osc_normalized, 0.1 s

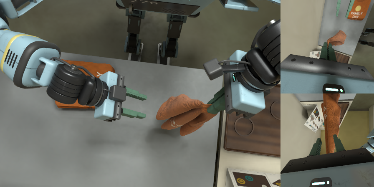R 460 -18 1277, 10 81 -57, -97 -5 -23, 40. L 452 134 1428, 40 -26 -88, -91 1 -42, 3. Base. Camera 509 -16 2002, -11 -1 -99, -12 99 0

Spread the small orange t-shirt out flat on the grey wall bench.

[0.000, 0.000, 0.000, 0.000, 0.000, 0.000, 0.28, 0.000, 0.000, 0.000, 0.000, 0.000, 0.000, 1.00, 0.000, 0.000, 0.000]
